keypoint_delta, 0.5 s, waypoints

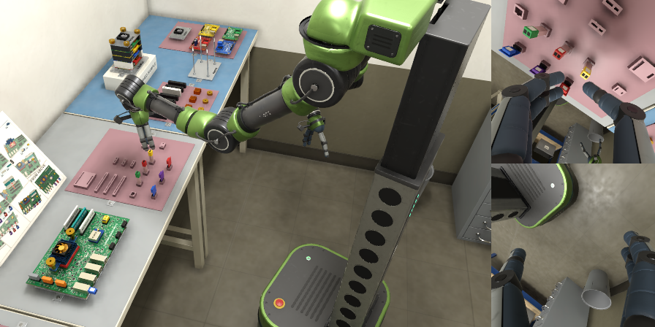R 336 1320 1462, 12 95 -29, -45 31 84, 126, tips 0 -75 146, 12 74 147, -12 74 147. L -310 1043 1165, 17 96 -22, -23 25 94, 25, tips 0 22 145, 12 -20 147, -12 -20 146. Base. Camera 2000, 1 70 72, 100 -2 0

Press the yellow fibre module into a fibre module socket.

R500500500500500500500500500i500500500m500500500 L497537516511498495508499504t500500500i500500500m500500500 B500500500
